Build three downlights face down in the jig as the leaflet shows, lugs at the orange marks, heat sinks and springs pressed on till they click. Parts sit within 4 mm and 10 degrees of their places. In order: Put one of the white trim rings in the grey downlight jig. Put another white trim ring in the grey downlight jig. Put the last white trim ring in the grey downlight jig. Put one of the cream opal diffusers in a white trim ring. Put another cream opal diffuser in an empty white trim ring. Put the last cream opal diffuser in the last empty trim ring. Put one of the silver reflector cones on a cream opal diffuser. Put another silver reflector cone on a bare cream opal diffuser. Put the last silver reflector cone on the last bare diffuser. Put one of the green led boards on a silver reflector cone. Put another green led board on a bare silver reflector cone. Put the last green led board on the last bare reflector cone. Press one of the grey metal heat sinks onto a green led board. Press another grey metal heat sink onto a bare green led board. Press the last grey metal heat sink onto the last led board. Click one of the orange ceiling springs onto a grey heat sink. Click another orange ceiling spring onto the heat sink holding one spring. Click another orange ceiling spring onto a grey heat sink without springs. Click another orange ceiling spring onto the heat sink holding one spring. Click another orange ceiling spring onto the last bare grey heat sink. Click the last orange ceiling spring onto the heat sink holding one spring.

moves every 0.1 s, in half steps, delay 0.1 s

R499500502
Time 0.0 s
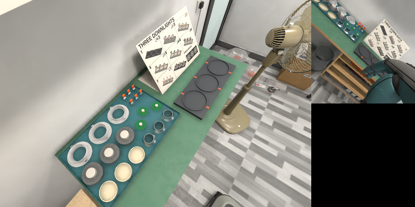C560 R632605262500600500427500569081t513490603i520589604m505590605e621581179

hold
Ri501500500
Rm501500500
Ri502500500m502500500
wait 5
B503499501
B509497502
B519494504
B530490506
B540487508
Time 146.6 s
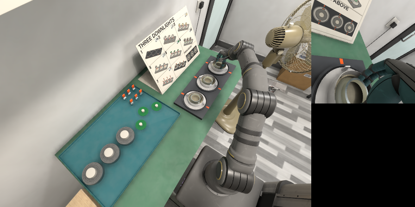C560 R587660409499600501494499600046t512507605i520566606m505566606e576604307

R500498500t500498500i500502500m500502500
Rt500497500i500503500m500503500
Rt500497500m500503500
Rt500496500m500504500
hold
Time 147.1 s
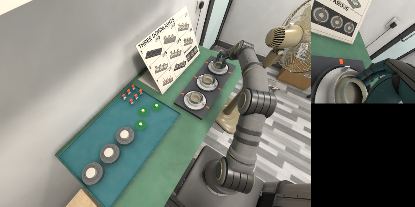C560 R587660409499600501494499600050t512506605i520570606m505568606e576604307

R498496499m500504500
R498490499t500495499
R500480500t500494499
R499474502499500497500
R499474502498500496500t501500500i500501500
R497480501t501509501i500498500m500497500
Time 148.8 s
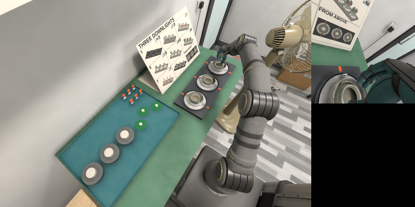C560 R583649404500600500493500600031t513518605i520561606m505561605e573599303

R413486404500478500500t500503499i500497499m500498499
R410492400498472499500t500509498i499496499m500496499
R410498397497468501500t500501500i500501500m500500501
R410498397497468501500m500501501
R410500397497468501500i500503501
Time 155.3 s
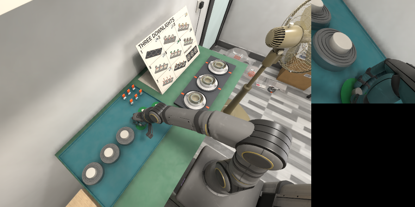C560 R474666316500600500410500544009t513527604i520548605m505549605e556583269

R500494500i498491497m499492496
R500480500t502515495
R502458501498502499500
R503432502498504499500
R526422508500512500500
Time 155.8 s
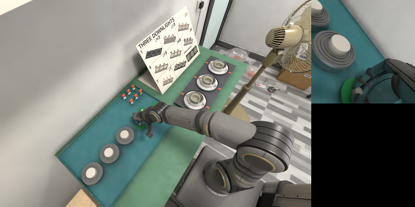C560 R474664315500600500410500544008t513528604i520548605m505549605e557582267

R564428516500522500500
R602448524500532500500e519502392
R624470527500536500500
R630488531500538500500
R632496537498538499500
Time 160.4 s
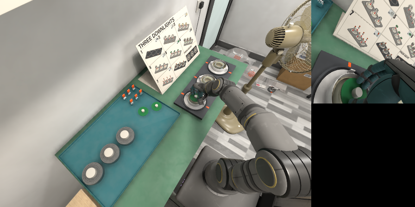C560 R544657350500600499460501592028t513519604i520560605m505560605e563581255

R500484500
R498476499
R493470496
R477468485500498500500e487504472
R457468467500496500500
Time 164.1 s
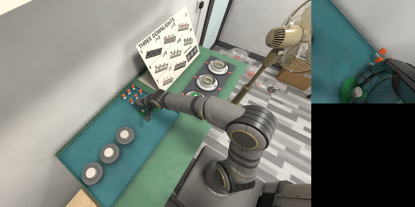C560 R475667335500600500419500559028t513519604i520560605m505560605e555586279

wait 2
Rt500503500i500496500m500497500
Rt500505500i500494500m500495500
Rm500495500
Rt500504500i500494500m500495500
Rt500504500i500494500m500495500
Ri500494500m500495500
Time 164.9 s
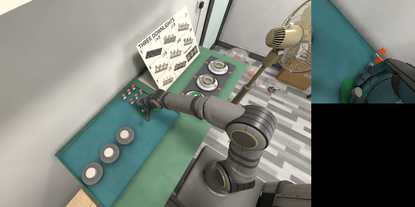C560 R475667335500600500419500559018t513524604i520554606m505555605e555586280

Rt500504500i500493500m500495500
Rt500499500i500493500m500495500
Ri499498499m500495500
Rt500501500i499498499m500498500
Rt501509498i499495498m500498498
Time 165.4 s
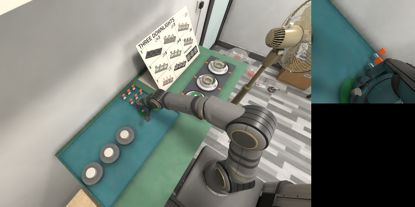C560 R475666335500600500419500559011t513524605i521547606m505548606e555586280

Rt501516496i499492498m500497498
R500498500m500496497
R500488500t501513496
R500472500
R506446499i497493497
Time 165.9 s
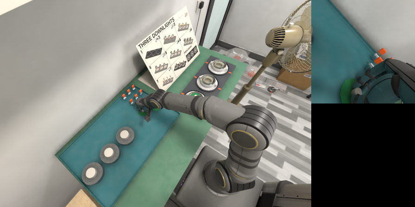C560 R475666335500600500419500559008t512527605i521547606m505548605e555585279

R515424496500502500500m499494498
R542414487501508498500
R570418477500516500500
R599442470500524500500t503514496i498492497m500494497
R616466466500526500500t503515495i498491497e508500354
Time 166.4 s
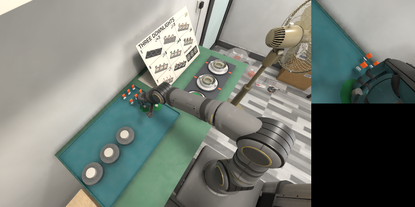C560 R481651333500600501422500562008t512527604i520547606m505548605e558582267

R626486476500528500500t503517494i498490496m500493496e506510372
R631494491498528499500e505516398
R630498517498528499500
R628500539498528499500
R621500561498528499500
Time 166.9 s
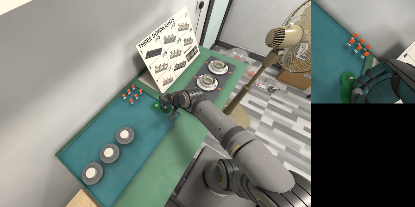C560 R508647329500600501436499576007t513527604i521546606m505548605e560584242

R613502575498528499500
R604500586499526497500
R598500594501526498500
R596500597501528498500
R593500598501528498500
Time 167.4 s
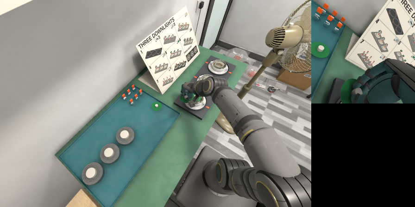C560 R532647344500600500452500588007t513527604i521546606m505548605e560582248

R593500598501528498500
R593502598501528498500
R592506597500524500500
R591514594500520500500
R579524584
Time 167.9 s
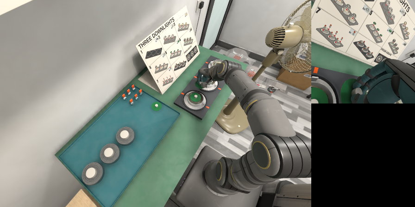C560 R552647365500600500471500596007t513527604i521546606m505548605e564582265

R566532567
R542534545503502499500
R524530525
R507520512
hold
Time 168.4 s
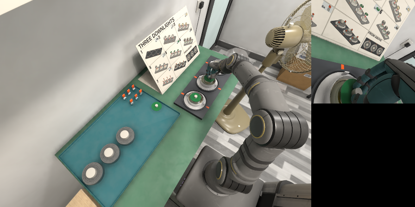C560 R566653379500600500476500597007t513527604i521546606m505548605e568585279

hold
hold
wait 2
R499502502
R498506503499500502500
R499510504499500504500
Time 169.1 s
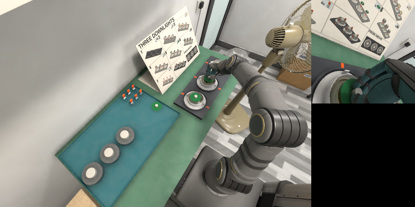C560 R566654379500600501476499597007t513527604i521546606m505548605e568585279

R499512504
R501512503
R499510502
R497510501
hold
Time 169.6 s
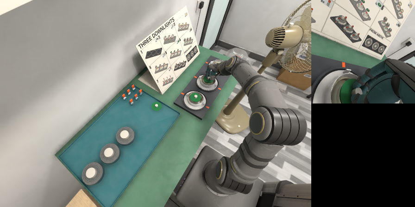C560 R566657380498600500476499597007t513527604i521546606m505548605e569585281

hold
R500500500
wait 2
Rt502511497i498494498m500495498
Rt500503500i500499500m500499500
R499498502t500499500i500501500m500501500
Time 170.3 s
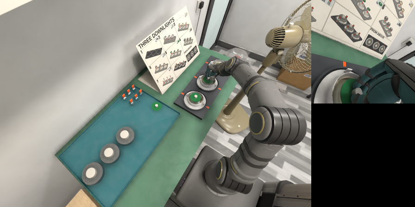C560 R566657380498600501476499597007t513527604i521546606m505548605e569585281

Rt500499500i500501500m500502500
Rt500498499i500502499m500502499
Rt500498500i500502500m500503500
Rt500494500i500509499m500508500
Rt501492500i499512499m500509500
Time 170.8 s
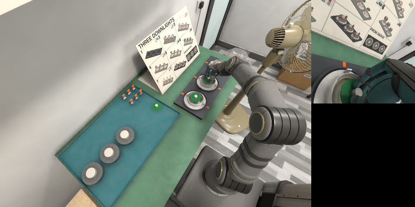C560 R566657380498600500476499597013t512524604i521549606m505551605e569585281

Rt501495500i499509500m500507500
Rt500498500i499505500
hold
Rt500501500
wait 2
R500496500
R500488500
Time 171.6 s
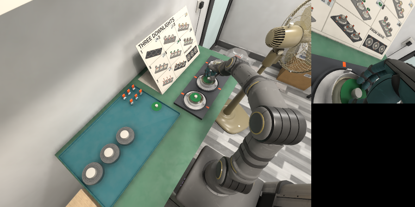C560 R566657380498600500476499597028t513519604i520560605m505559605e569585281

R498478499
R493472496
R483470486
R466470468498498499500
R446470447498494499500
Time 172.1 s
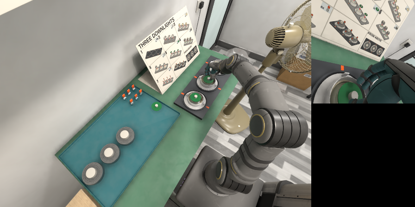C560 R564652378498600501476499597028t513519604i520560605m505559605e568585279

R426476427500484500500
R415482415500476500500
R409490409500468500500
R407496405498466499500
R406498407498466499500e477498427
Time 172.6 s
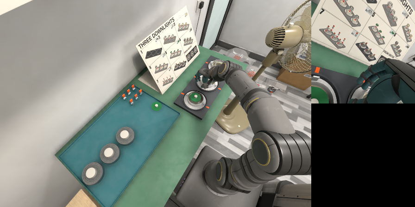C560 R548648362499600501462499593028t513519604i520560605m505559605e564582264

R406500407497466501500
R405500408498466499500
R401500410497466501500
R395500416498466499500
R391500430498466499500
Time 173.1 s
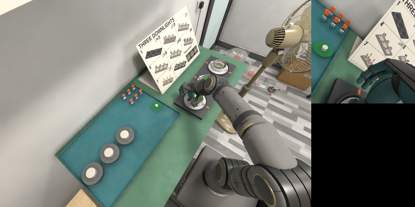C560 R529648343499600500442500582028t513519604i520560605m505559605e560582249

R382500453500466500500
R378502484499468502500
R382510523499470502500
R394526547499474502500
R421546551499482502500
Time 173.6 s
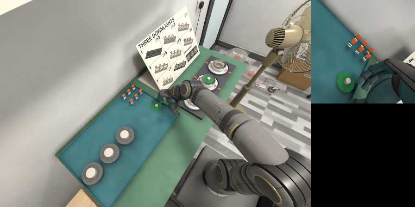C560 R502649336500600500423501563028t513519604i520560605m505559605e560582253

R447560540
R473556523
R488542511
R498524503
hold
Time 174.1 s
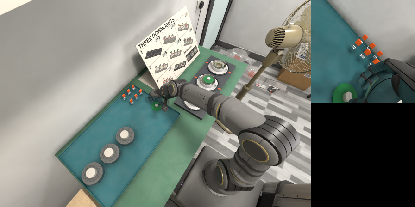C560 R493659342500600499419500559028t513519604i520560605m505559605e559583271

hold
hold
R501508503501500498500
R499518504
R498528503
R499530502
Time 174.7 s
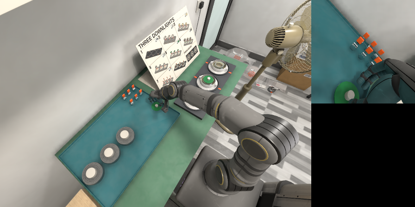C560 R493661342500600500419500559028t513519604i520560605m505559605e559583272

R500526500
R502518501
R499510502
hold
hold
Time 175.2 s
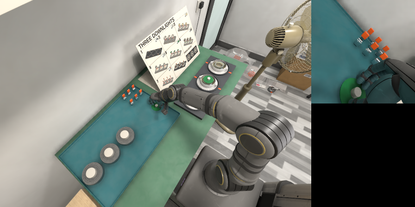C560 R493666342500600500419500559028t513519604i520560605m505559605e559583275

hold
Rt500503500i500498500m500498500
Rt500505500i500495500m500496500
Rt500505500m500496500
Rt500505500i500495500m500495500
Rt500504500i500495500m500496500
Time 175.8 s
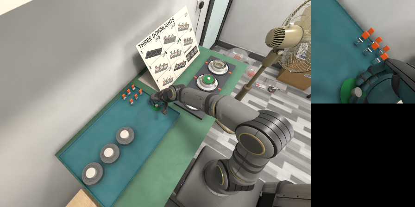C560 R493666342500600500419500559020t513523604i520556605m505556605e559583275

Rt500504500i500495500m500495500
Rt500504500i500495500m500495500
Rt500505500i500495500m500495500
Rt500499500i500499500m500495500
Rt500502499i500498499m500500499
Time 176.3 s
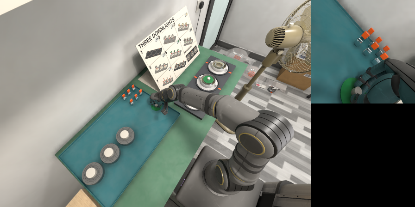C560 R493666343500600500419500559010t513527605i520550606m505549606e559583275

Rt501509497i499495498m500498498
Rt501515495i499493497m500496497
R502498501t501513496i499494498
R502488501
R500470500
R504442498t502512496i498493498
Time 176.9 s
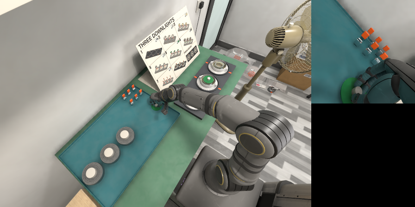C560 R493666343500600500419500559008t512528604i521550605m505549605e559583275

R511420491502502501500
R537412474500510500500
R564418458500518500500
R594444452500524500500t502513496i498492497m500494498e499502367
R614470463500528500500t502515495i498491497
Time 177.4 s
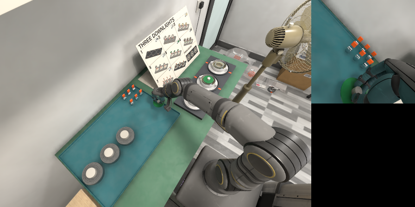C560 R498651339500600500422500563008t513529604i520550606m505549605e560581261

R624492498498530499500
R623500536498532499500m499493497
R617502570498532499500
R611502590498532499500
R602500599498530499500
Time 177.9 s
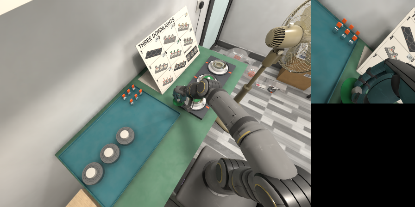C560 R521647338499600501436499577008t513529604i520550606m505549605e560582247

R598500606501530498500
R595500606501532498500
R595500606501532498500
R595500606500532500500
R594500608500532500500
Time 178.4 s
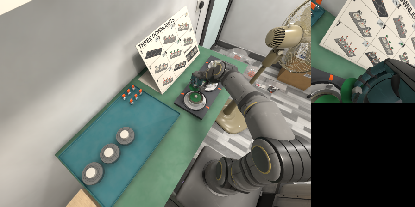C560 R545647361500600500457500590008t513529604i520550606m504548605e563581263

R594500608503532499500
R592500607501532498500
R592500607503530499500
R592500607501530498500e533542591
R592506607503526499500
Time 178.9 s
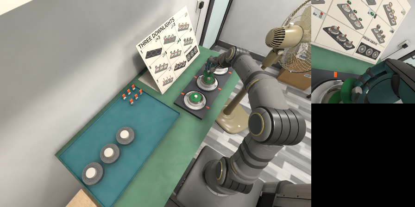C560 R564647382500600499477501597008t513529604i520550606m504548605e569586282

R590512603503522499500
R581522592
R565532576
R541534551
R522532529
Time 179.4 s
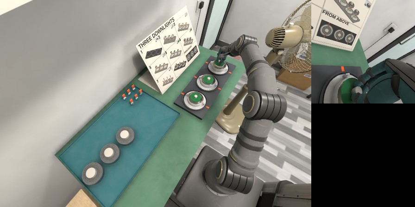C560 R585650405500600500493500600008t513529604i520550606m504548605e576599302

R508520513
hold
R499502502500500500500
hold
hold
R498500499
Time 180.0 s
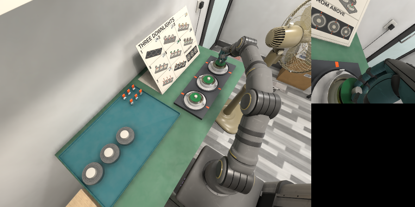C560 R588654409500600500493500600008t513529604i520550606m504548605e578603306

R498504499502500501500t501515495i498490496m500494497
R498508499501500503500
R497512501
R497512501
R497510501
R497508501
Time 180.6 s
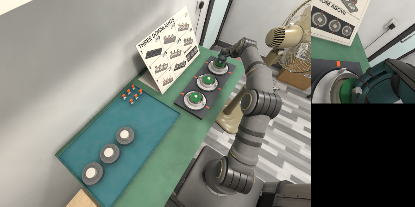C560 R588656408499600501493499600008t512529604i520550605m504548605e578603306

R498506499
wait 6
R497500501
hold
hold
Rt501508498i499495499m500497499
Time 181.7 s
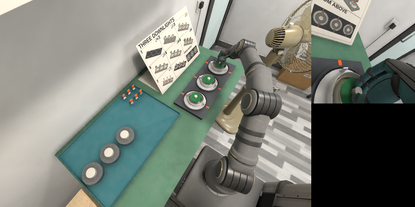C560 R587658408499600501493499600008t512529604i520550605m504548605e578603305

R498498499t500501500i500500501m500499500
Rt500499500i500501500m500501500
R498496499t500499500i500501500m500502500
R500490500t500498500i500502499m500503500
R498480499t500498500i500503500m500503500
R495472497t500492499i500509499m500509500
R488468489t501487500i500513500m500514500
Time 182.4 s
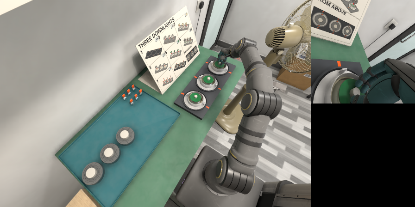C560 R587655408498600501493499600015t512525605i520553606m504552605e578603305

R471468468t501483500i500517500m501518500
R452468446
R431474423500498500500
R418480410500496500500
R412490401500488500500
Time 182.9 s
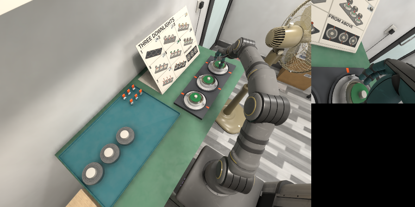C560 R579649399499600501493499600050t513508605i520571606m505571605e574595297

R407494398499480502500
R408498396497476501500
R407500398497474501500
R409500399498472499500
R409500399498472499500
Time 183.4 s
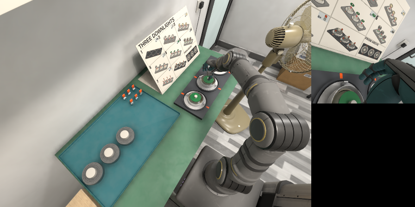C560 R561648379498600501480498598051t513507605i520571606m505571605e567584277

R409500399498472499500
R407500398497472501500
R407500398497470501500
R407498398497470501500
R406498399500470500500e484508420
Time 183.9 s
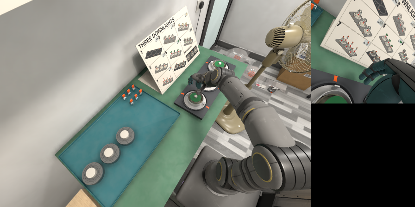C560 R539648354499600501459499591051t513507605i520571606m505571605e562581258

R406498399500472500500e486512423
R407500402500472500500e490514428
R404500403497472501500e499516437
R403500404497472501500
R400500405497472501500
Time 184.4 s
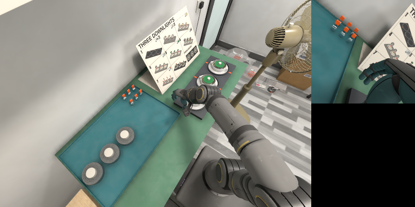C560 R521648335499600501442498582051t513507605i520571606m505571605e559584241

R399500407498472499500
R397500410500472500500
R394498413500472500500
R393498415499472502500e501502496
R392498417497472501500e494498506
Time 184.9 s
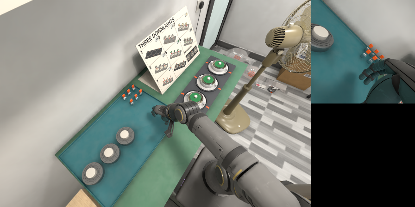C560 R497648312500600501425499567051t513507605i520571606m505571605e561586233

R391500418497472501500e488494514
R390500420499472502500e485492523
R390500420499472502500
R390498420499472502500
R390498420499472502500
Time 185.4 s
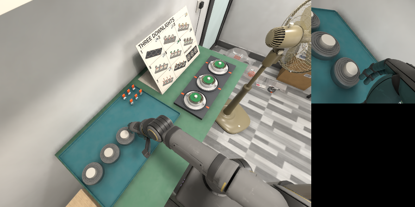C560 R473648294500600500413500550051t513507605i520571606m505571605e558586236

R390498420499472502500e459494544
R390496420499472502500e444502530
R390494420499474502500
R389496422499480502500
R390502420499486502500
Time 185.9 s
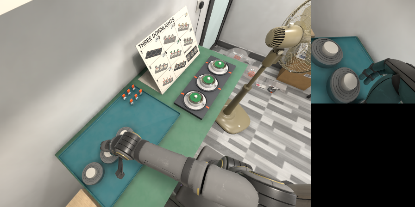C560 R450648276501600500405501531051t513507605i520571606m505571605e548585243

R391510423
R402518430
R418526443
R446528462
R470528480
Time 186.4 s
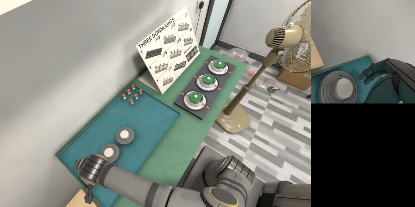C560 R430651262501600500404501527051t513507605i520571606m505571605e530596235

R487516494
hold
R498500503
hold
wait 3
R502498504
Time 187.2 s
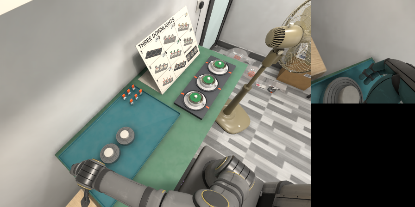C560 R426655259500600500404500527051t513507605i520571606m505571605e527599234

R502496504
hold
hold
hold
R502510504
R503520507
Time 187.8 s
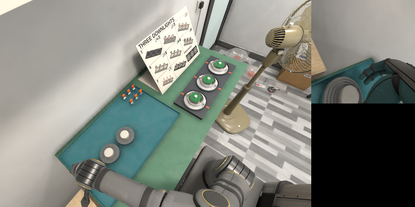C560 R426654259500600500404500527051t513507605i520571606m505571605e527599234

R503532507500502500500
R501534506
R501530503
R501522503
hold
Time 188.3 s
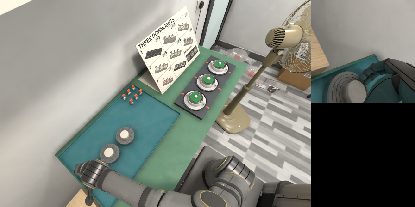C560 R426660260500600500404500528051t513507605i520571606m505571605e526600233

hold
hold
Rt500503500i500498500m500497500
Rt500505500i500496500m500495500
Ri500496500
Rt500505500i500495500m500495500
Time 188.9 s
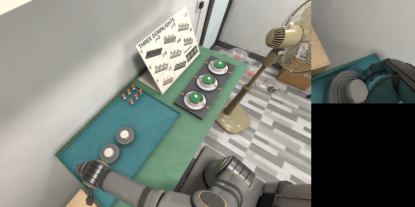C560 R426662260500600500404500528046t513510605i520569606m505568605e526600233

Rt500504500i500495500m500495500
Rt500504500i500495500m500495500
Rt500504500i500495500m500495500
Rt500504500i500494500m500498500
Rt500506499i500496499m500497499
R502500501t501521495i499490498m500491497
